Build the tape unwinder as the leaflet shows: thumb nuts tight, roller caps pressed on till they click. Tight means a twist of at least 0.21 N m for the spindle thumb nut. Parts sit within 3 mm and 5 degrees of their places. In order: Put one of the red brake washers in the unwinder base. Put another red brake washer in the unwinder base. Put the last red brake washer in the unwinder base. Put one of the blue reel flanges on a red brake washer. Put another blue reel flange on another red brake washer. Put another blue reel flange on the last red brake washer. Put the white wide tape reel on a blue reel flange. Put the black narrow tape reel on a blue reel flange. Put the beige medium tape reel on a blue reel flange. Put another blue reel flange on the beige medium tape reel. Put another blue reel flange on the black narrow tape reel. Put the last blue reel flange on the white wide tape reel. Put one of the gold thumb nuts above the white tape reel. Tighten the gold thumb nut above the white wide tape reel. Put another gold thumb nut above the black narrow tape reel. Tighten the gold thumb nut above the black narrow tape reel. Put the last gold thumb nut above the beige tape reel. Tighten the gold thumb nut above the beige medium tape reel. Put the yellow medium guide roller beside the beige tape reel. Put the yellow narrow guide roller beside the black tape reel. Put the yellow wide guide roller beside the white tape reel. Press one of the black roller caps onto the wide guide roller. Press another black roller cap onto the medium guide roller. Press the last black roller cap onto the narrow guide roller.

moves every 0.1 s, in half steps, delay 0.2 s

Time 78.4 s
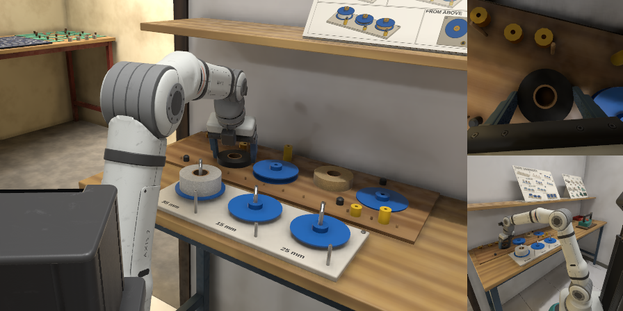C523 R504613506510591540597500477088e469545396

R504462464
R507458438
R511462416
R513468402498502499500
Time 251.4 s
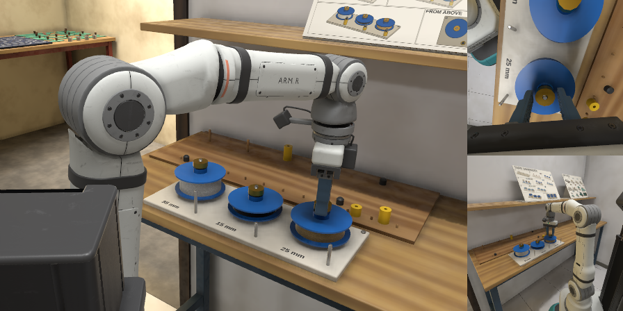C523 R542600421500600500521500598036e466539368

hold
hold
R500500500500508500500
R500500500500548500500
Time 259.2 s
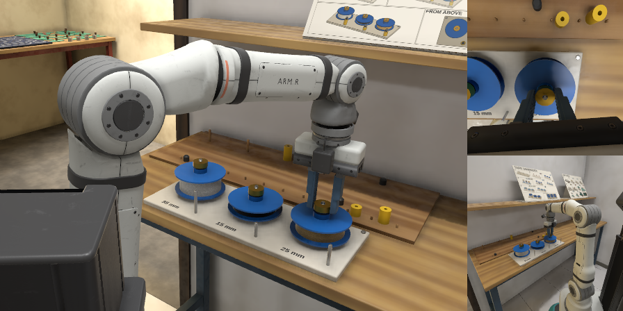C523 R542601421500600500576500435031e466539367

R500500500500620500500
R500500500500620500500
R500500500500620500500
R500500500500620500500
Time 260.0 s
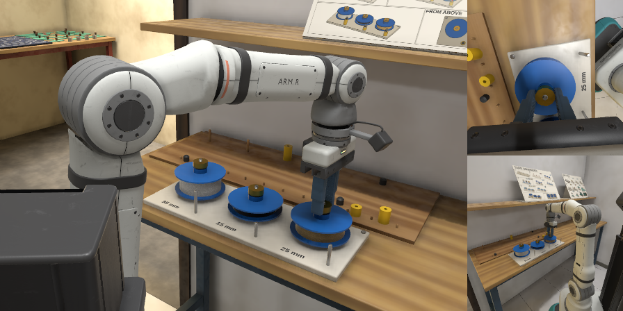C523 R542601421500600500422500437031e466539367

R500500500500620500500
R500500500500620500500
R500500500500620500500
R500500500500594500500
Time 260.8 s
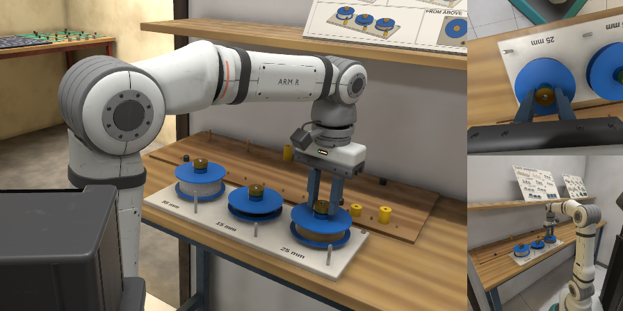C523 R542601421500600500425500566031e466539367

R500498500500500500510
R500498500500500500509
hold
hold
R500500500500474500500
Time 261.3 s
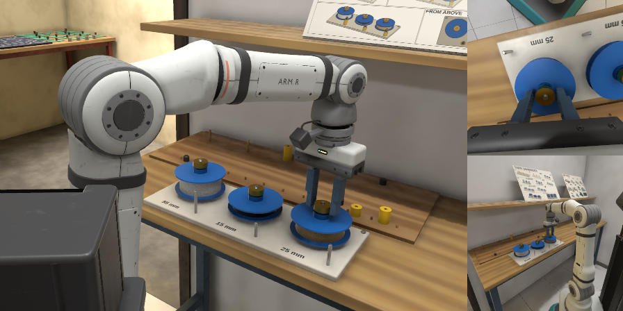C523 R542601421500600500425500566040e466539367

R500500500500430500500
R500500500500396500500
R500500500500384500500
R500500500500384500500
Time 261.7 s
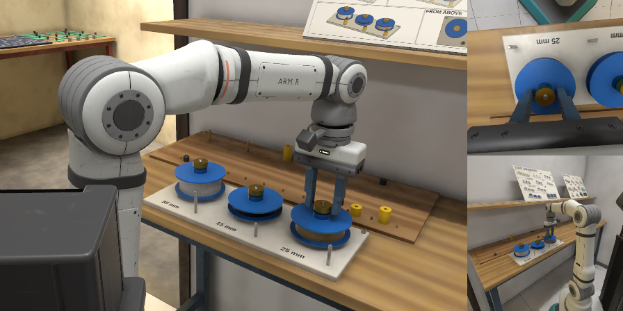C523 R542601421500600500408500538040e466539367

R500500500500384500500
R500500500500382500500
R500500500500382500500
R500500500500384500500
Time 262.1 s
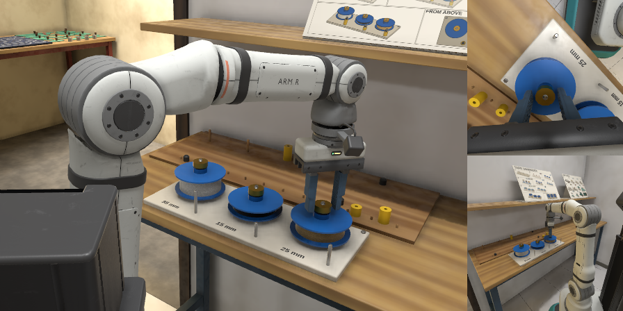C523 R542601421500600500410500456040e466539367

R500500500500384500500
R500500500500382500500
R498500499500382500500
R500500500500384500500
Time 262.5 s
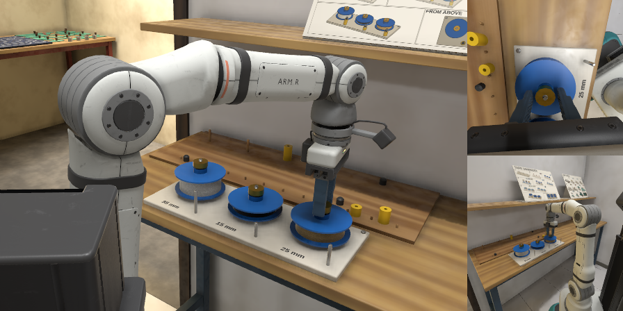C523 R542601421500600500475500403040e466539367

R500500500500384500500
R500500500500384500500
R500498500500384500500
R500498500500382500500
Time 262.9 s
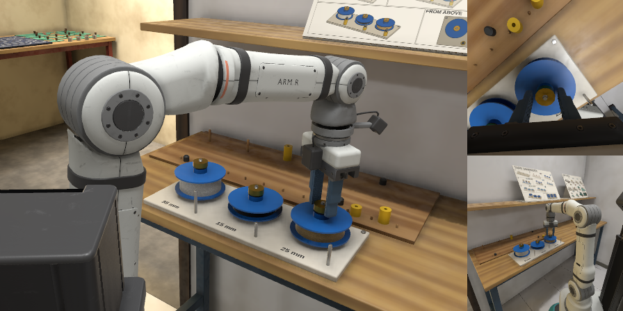C523 R542601421500600500556500417040e466539367

R500500500500382500500
R500500500500384500500
R500500500500384500500
R500500500500382500500
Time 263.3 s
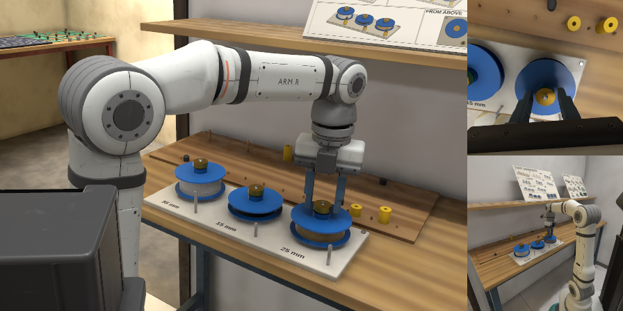C523 R542601421500600501599500488040e466539367

R500500500501382498500
R500500500501390498500
R500500500500404500500
R500500500500432500480
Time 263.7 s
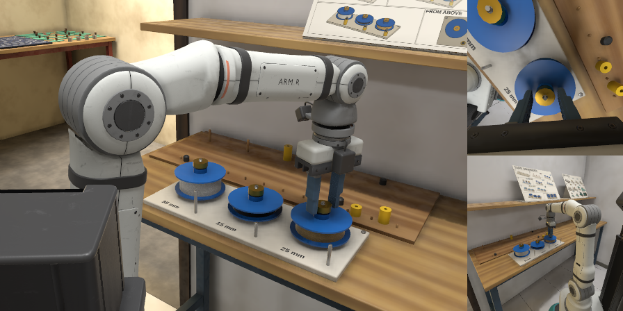C523 R542601421500600500574499567040e466539367

R500500500500466500500
hold
hold
hold
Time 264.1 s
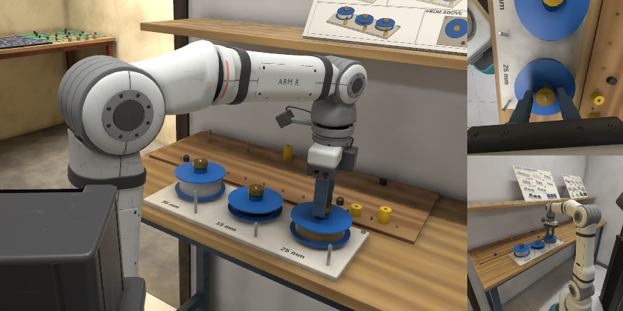C523 R542601421500600500541500591033e466539367

hold
R500500500500526500500
R500500500500572500500
R500500500500604500500
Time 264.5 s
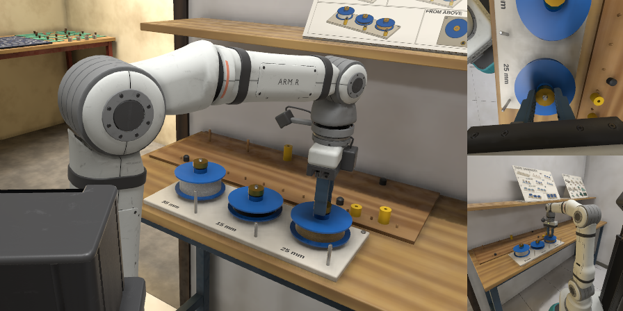C523 R542601421500600500543500590029e466539367

R500500500500614500500
R500500500500616500500
R500500500500618500500
R500500500500618500500
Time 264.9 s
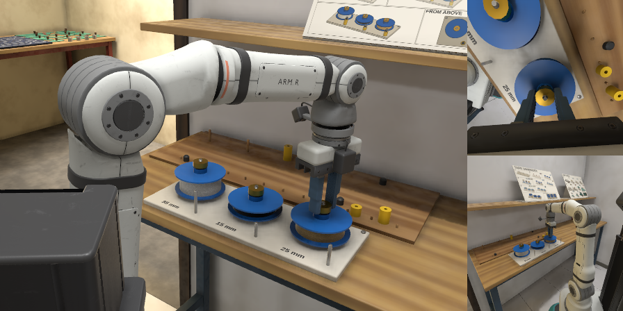C523 R542601421500600500592500538029e466539367

R500500500500616500500
R500500500500616500500
R500500500500616500500
R500500500500618500500
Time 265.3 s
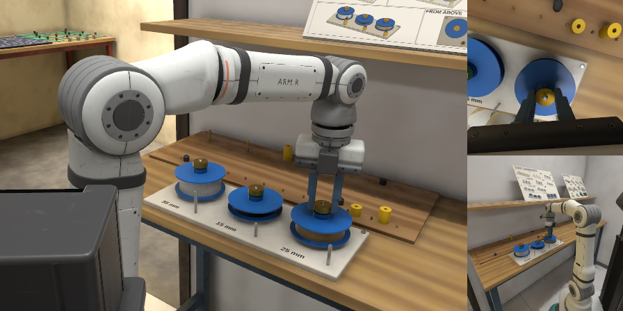C523 R542601421500600500589500455029e466539367

R498500499500618500500
R498500499500616500500
R498500499500616500500
R498500499500616500500
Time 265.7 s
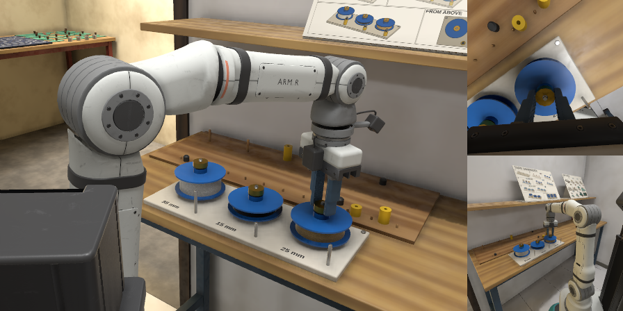C523 R542601421500600500525500403029e466539367

R498500499500616500500
R498500499500618500500
R500500500500618500500
R500500500500616500500
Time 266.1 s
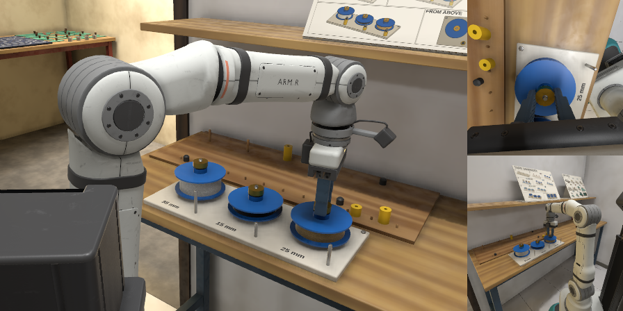C523 R542601421500600500444500417029e466539367

R500500500500616500500
R500500500500602500500
R500500500500576500500
R500500500500548500500
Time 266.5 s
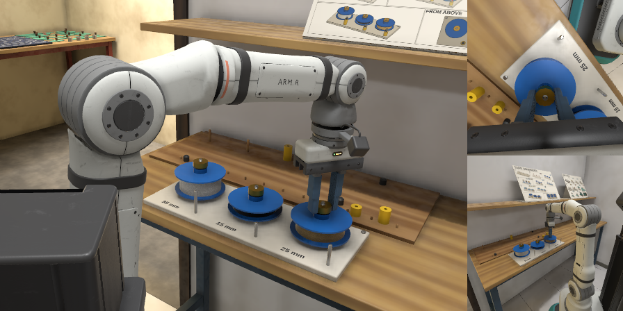C523 R542601420500600500401500486029e466539367

hold
hold
hold
R500500500500518500500
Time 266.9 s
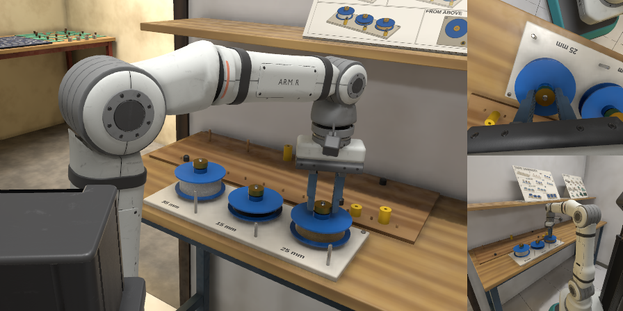C523 R542601420500600500401500514031e466539368

R500500500500530500500
R500500500500524500500
hold
hold
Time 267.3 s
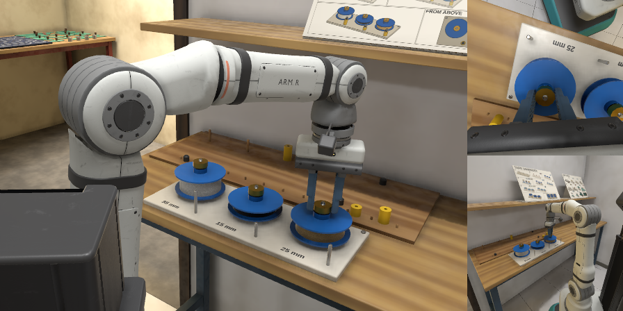C523 R542601420500600500404500526031e466539368

R500500500500516500500
R500500500500530500500
R500500500500524500500
hold
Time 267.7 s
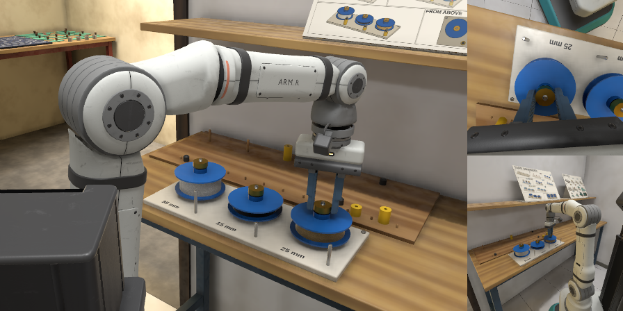C523 R542601420500600500406500535031e466539367

hold
R500500500500522500500
R500500500500542500500
R500500500500532500500
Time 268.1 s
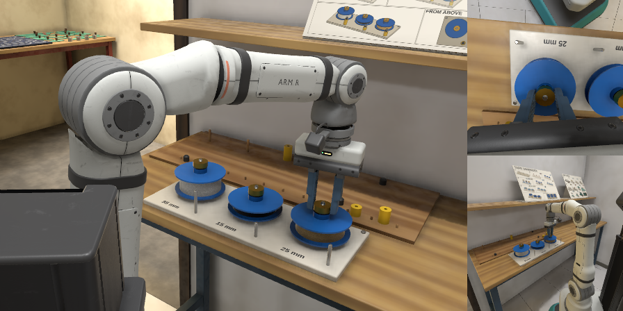C523 R542601420500600500410500543031e466539367

R500500500500512500500
hold
hold
R500500500500514500500
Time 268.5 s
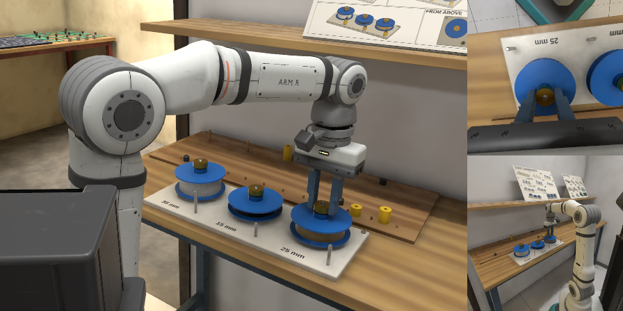C523 R542601420500600500419500558029e466539367

R500500500500526500500
R500500500500522500500
hold
hold
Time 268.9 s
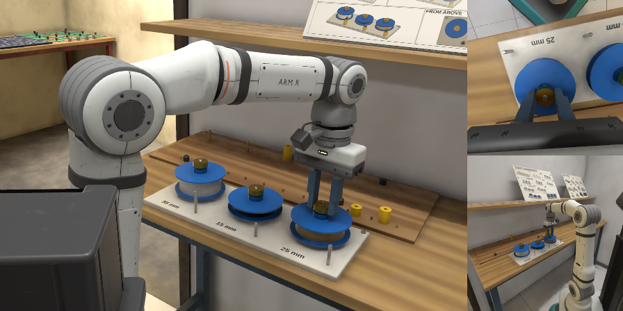C523 R542601421500600500426500567030e466539367

R500498500500502500515
hold
hold
R500500500
R500498500
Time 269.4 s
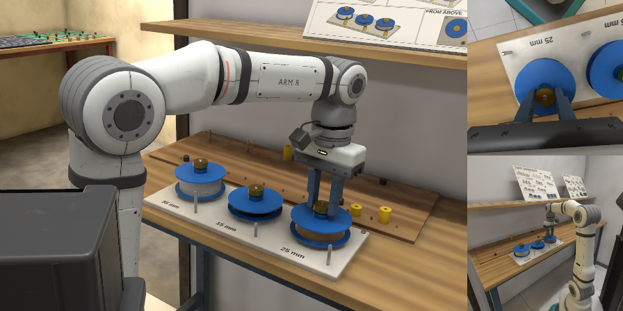C523 R542601421500600500426500568040e466539367

R500488500500498500500
R501478502501494498500
R506470508502478499500
R511468512503460497500
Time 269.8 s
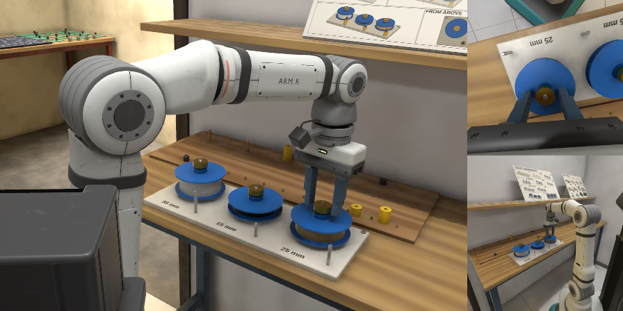C523 R542599421500600500426500567045e466539367

R521478514504442495500
R529486514504426493497
R537494517502416492500
R537498515501412490500
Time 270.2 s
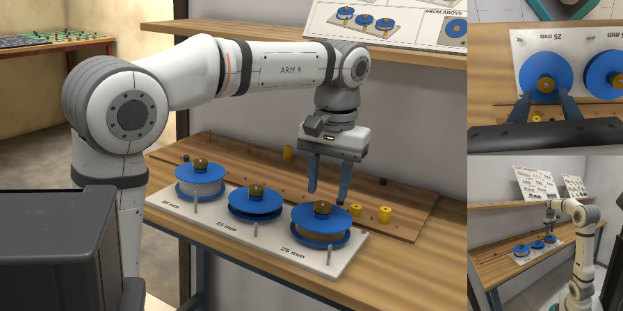C523 R545594423503600503408501539045e468539369

R537504515501410488500
R538508513501410488497
R538510513500410485500
R538512513498410485500
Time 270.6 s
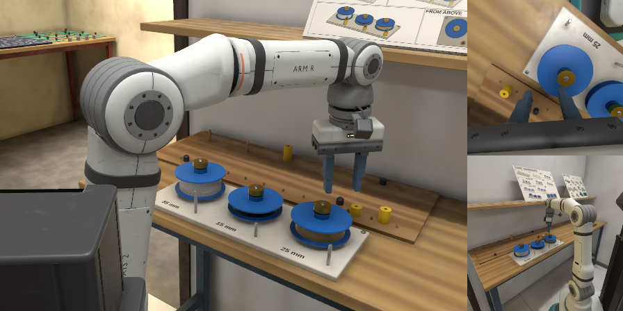C523 R553594426507600507403508476039e473540371

R535512514496410484500
R535512514495410482497
R536512512495410480500
R538512513493410481500
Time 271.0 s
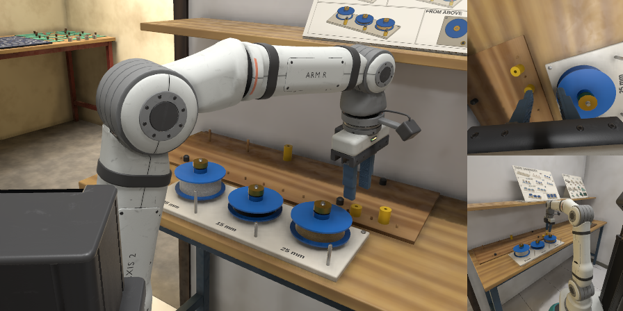C523 R561596429512599511440516422036e476540373

R536512512491412481500
R534512514491416479500
R530510511493422479500
R528510510493430481500
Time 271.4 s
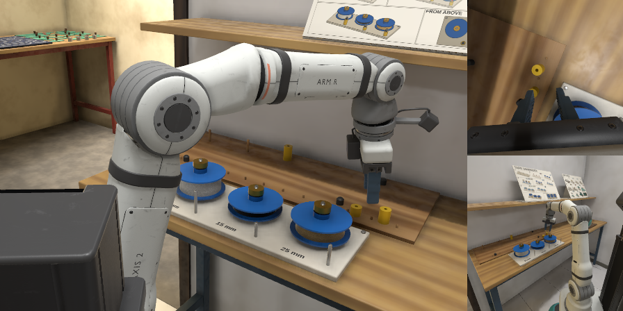C523 R569599432517597515502515401036e480541375

R524508509492442483500
R521508508491452487500
R517508507493460490500
R513508506494468492500
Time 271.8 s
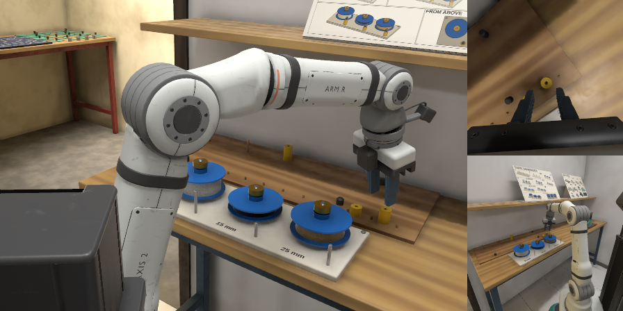C523 R574601434521596519549506413036e482542376

R509506505497480495500
R505506504499490498500
R503504503499496498500
hold
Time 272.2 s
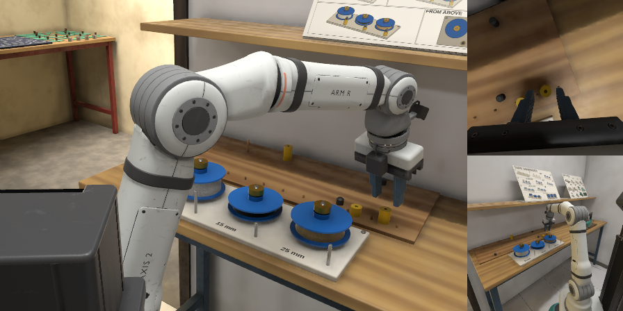C523 R577602435522595520566501425036e484543377

R500500500
hold
hold
R500508500
R500518500
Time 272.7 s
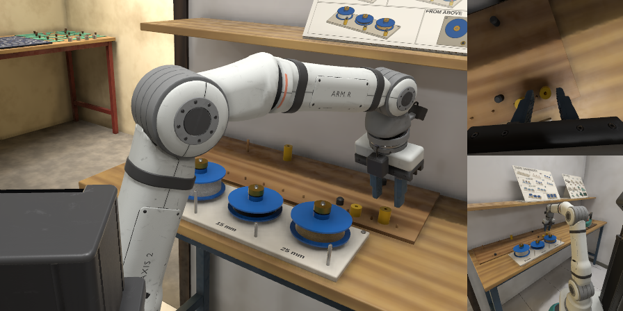C523 R577603435523595520566499425036e484543377

R500526500
R500528500
R498526499
R498518499
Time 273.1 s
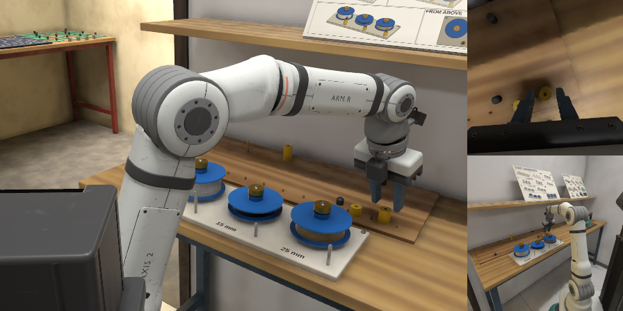C523 R577607435523595520566499425036e484543377

R500508500
hold
hold
R500498500500500500474
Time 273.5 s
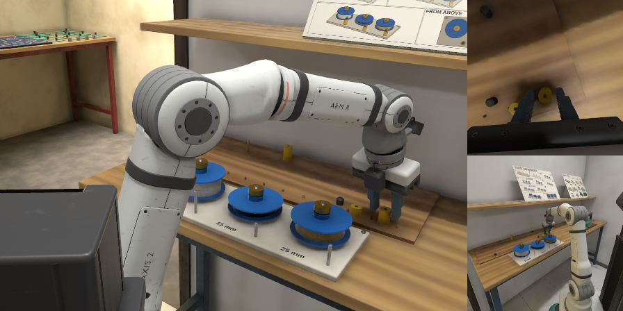C523 R577610435523595520566499425036e484543377

hold
hold
hold
hold
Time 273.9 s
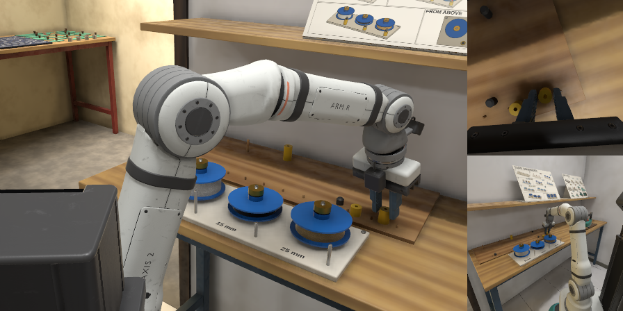C523 R577610435523595520566499425021e484543377

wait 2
R498488499500498500500
R493476494499496502500
R481464478499490502500
R468460460500484500500
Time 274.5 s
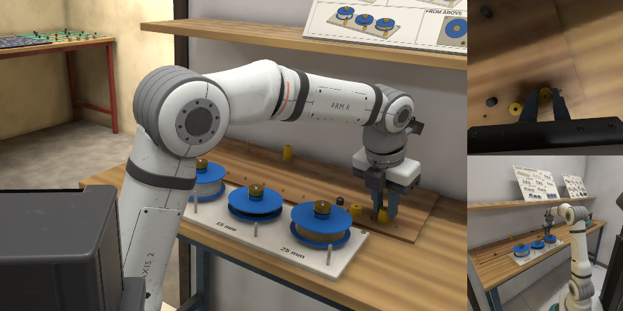C523 R577608435523595520567499426021e484543377

R450456440500474500500
R438460426499468502500
R431464420498466501500
R427470419498464501500
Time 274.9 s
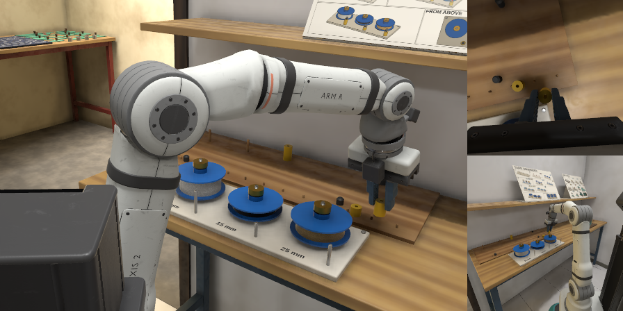C523 R569600425519595523577500437021e473540369

R424482422499464502500
R426494429500468500500
R434500438500472500500
R446504449500476500500
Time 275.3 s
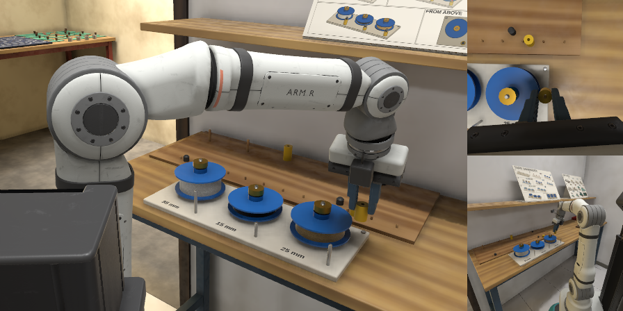C523 R553595409513596527591500458021e457538361

R461510462499482502500
R472514473499488502500
R485514485
R493512494500498500500
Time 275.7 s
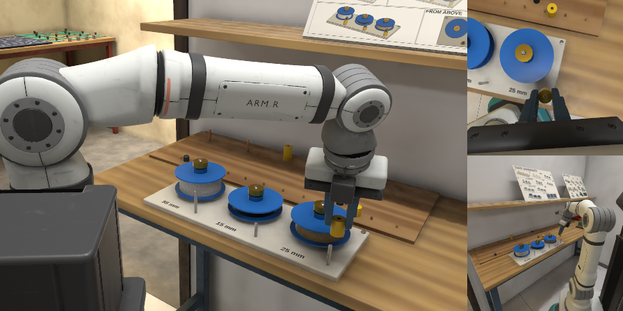C523 R543597399508595529596500473021e448539359

hold
hold
hold
R502502501
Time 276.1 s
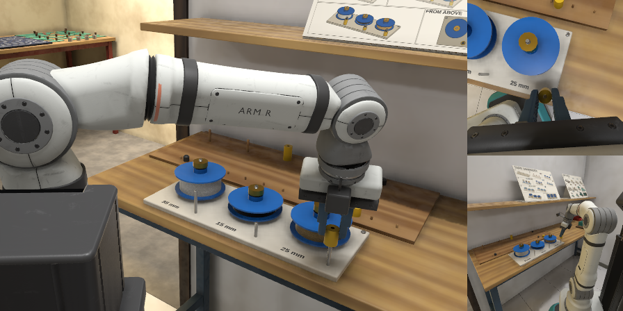C523 R541599398508595529597500474021e447539359

hold
R502502501
R500502500
R500506500
R500508500
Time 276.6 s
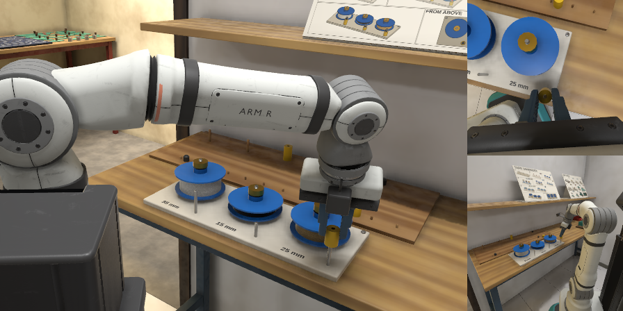C523 R542599398508595529597500474021e447539359

R500508500
R502506501
R502504501
hold
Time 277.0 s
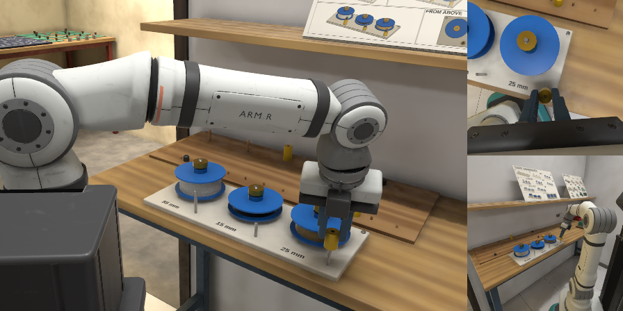C523 R542601398508595529597500474021e447539359

hold
hold
R500512500
R500526500
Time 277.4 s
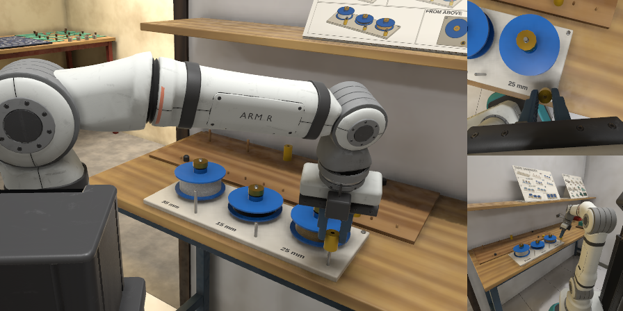C523 R542601398507595529597500474021e448539359

R502534501
R502534501
R502526501
R502516501498500499514
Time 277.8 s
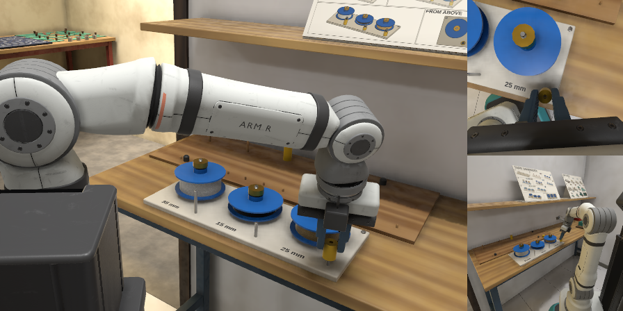C523 R541607398508595529597500474021e448539359

hold
R500502500
hold
R500498500
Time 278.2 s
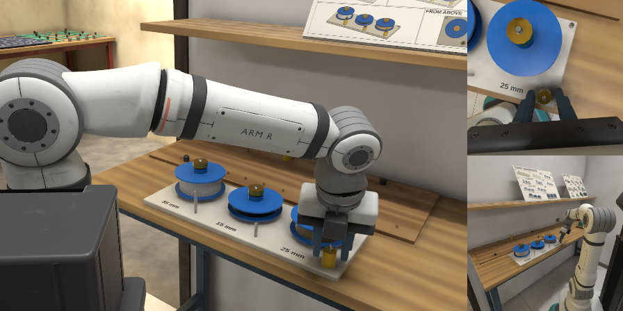C523 R542609398508596528597500474035e448539359

R501490502500498500500
R503478505500496500500
R515464515496492499500
R530456527492486498500
